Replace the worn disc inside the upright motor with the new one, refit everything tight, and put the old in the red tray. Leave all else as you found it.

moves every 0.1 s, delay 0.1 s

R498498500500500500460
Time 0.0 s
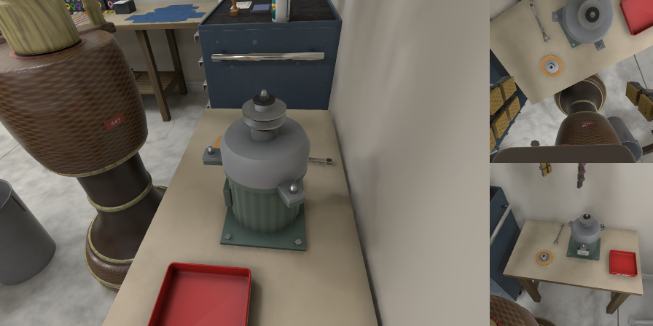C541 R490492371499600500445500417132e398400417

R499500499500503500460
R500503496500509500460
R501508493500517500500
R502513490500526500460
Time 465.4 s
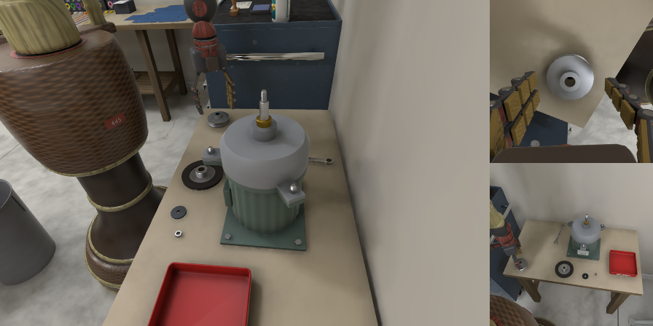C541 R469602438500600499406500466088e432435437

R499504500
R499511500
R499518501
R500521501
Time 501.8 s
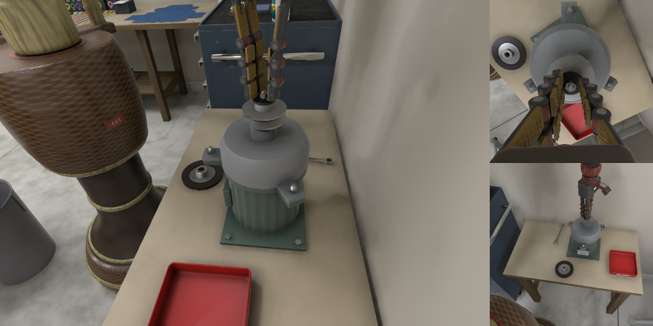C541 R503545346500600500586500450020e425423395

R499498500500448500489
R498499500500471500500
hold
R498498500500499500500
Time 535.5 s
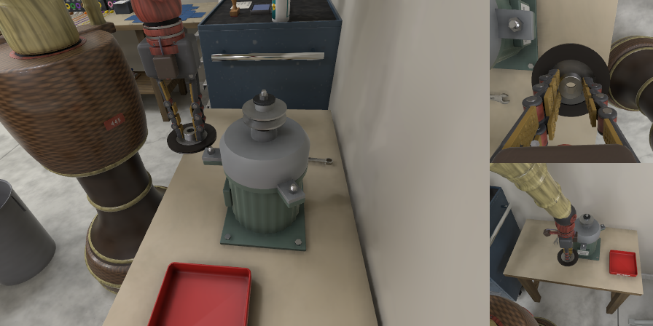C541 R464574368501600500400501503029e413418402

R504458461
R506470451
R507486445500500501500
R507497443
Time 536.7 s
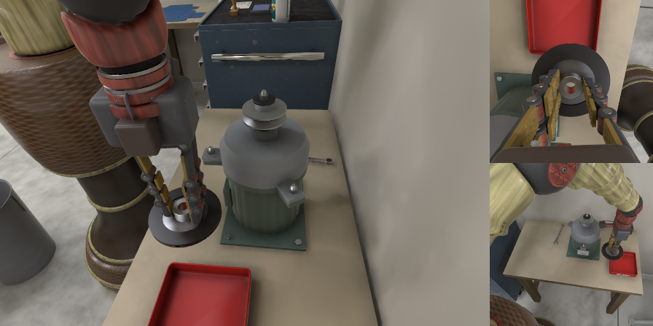C541 R471574311500600501400500503029e419437371

R505537462
R504535466
R504528477
R502520489
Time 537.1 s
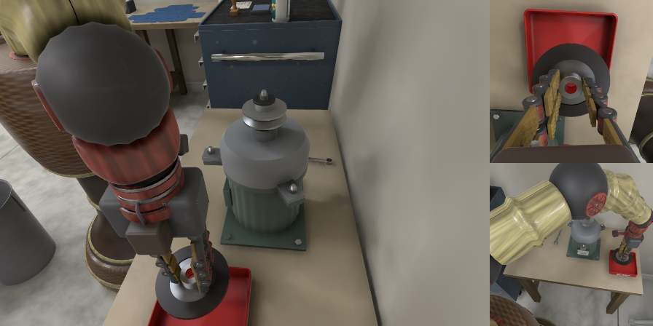C541 R473591294500600501400500503029e423454358

R501509497
hold
hold
hold
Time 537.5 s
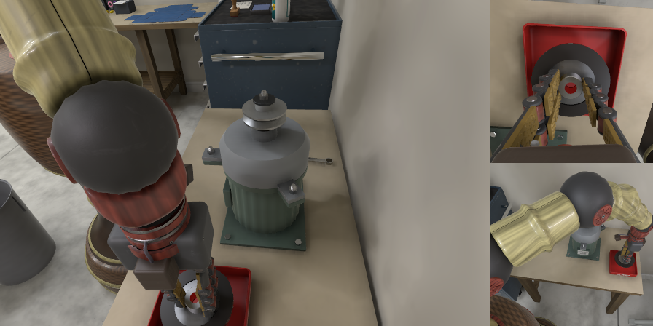C541 R474597291500600500400500503029e424460356

hold
R500498502
R501497503
hold
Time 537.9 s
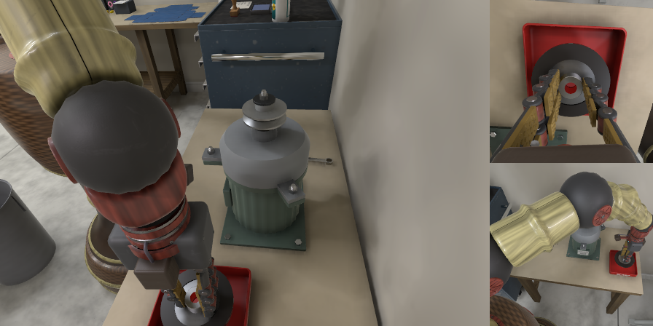C541 R474597291500600500400500503029e424460356

hold
hold
R498506500
R497515499
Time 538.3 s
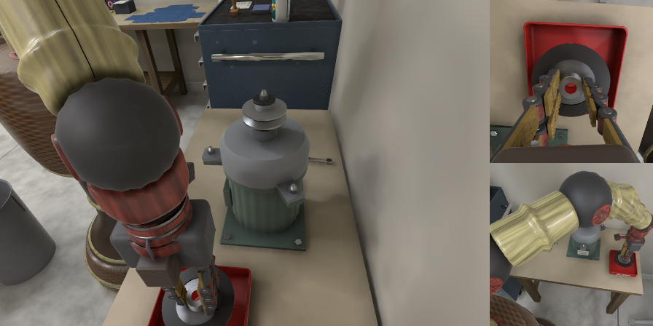C541 R474597291500600500400500503029e424460356

R497524500
R500525499
R500520501
R500511502
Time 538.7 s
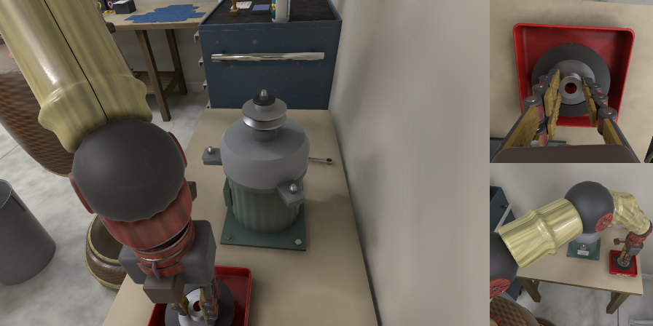C541 R474606291500600500400500503029e425467354

R500502501
R499499502
hold
hold
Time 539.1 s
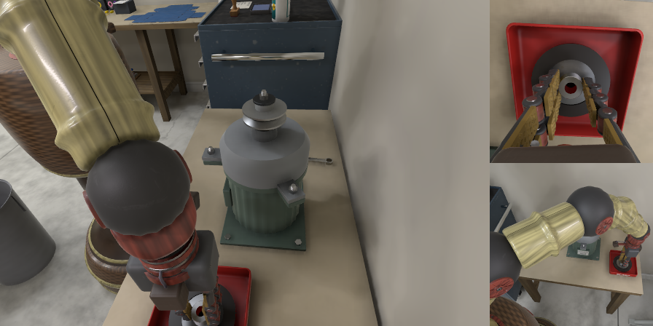C541 R474610291500600500400500503029e426469353

R500499501
hold
hold
R499500501500500500515
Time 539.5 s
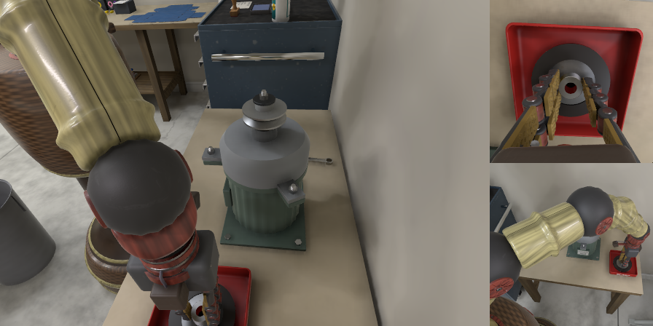C541 R474610291500600500400500503029e426469353

hold
hold
hold
hold
hold
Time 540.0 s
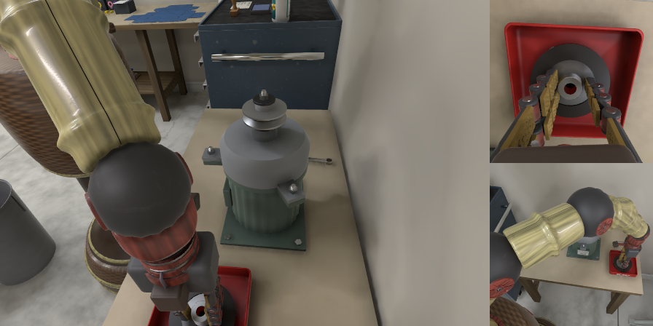C541 R474610291500600500400500503039e426470353

hold
hold
R500494502
R500487502
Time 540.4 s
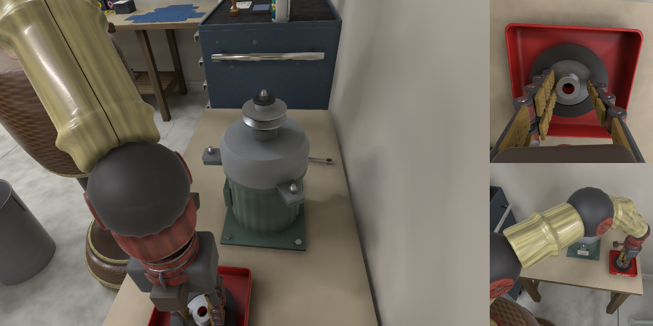C541 R474610291500600500400500503044e426470353

R500476501
R499466502
R496458505
R492454511
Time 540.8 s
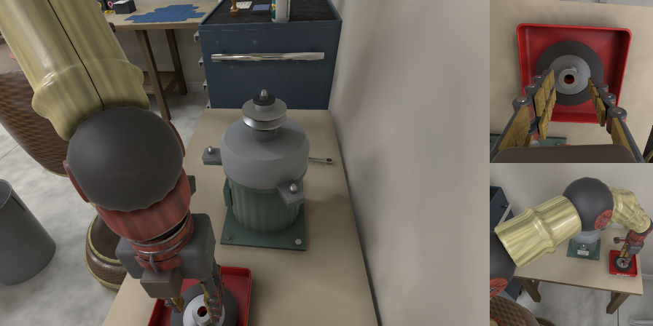C541 R474600291500600500400500503045e425463355

R489452514
R488452515
R488454515
R489458514
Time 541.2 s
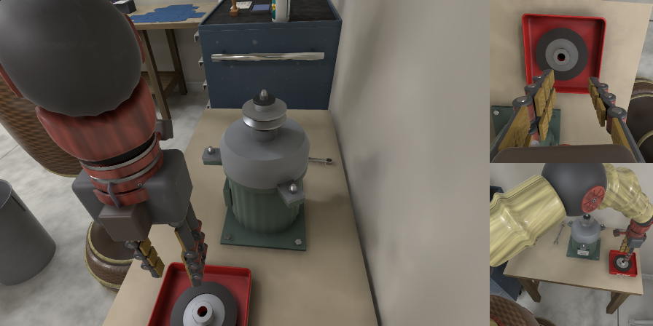C541 R469581296501600499400501503045e420447361

R491465512
R494475509
R497485506
hold
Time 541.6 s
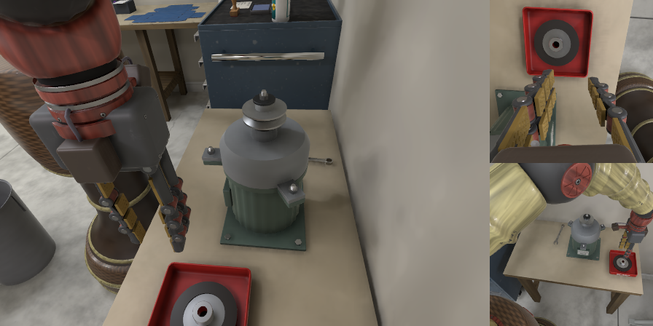C541 R466569301500600500400500503045e415436368

R499498501
hold
hold
hold
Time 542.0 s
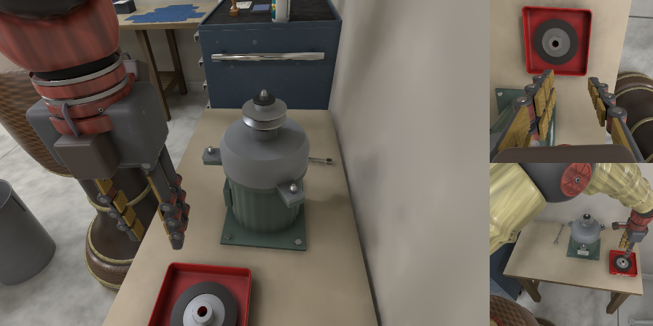C541 R466568301500600500400500503045e415435368

R499497502
hold
hold
R499498501
hold
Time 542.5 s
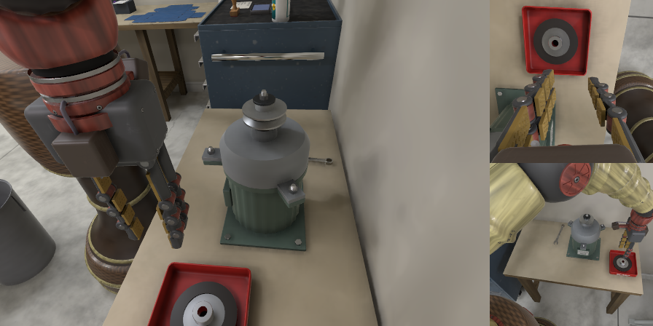C541 R466568301500600500400500503045e414435368

hold
hold
hold
hold
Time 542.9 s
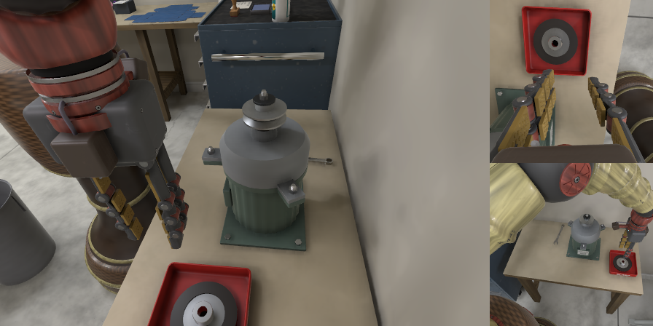C541 R466568301500600500400500503045e414435368

hold
hold
hold
hold
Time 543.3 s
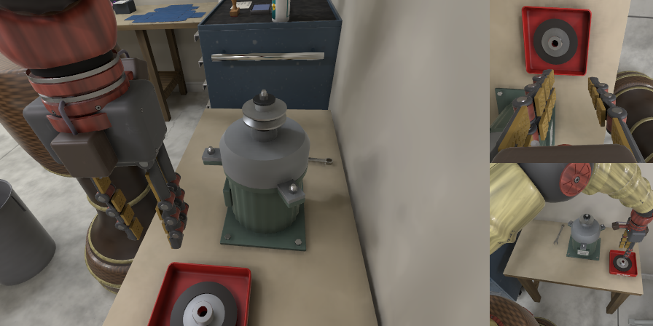C541 R466568301500600500400500503045e414435368

done
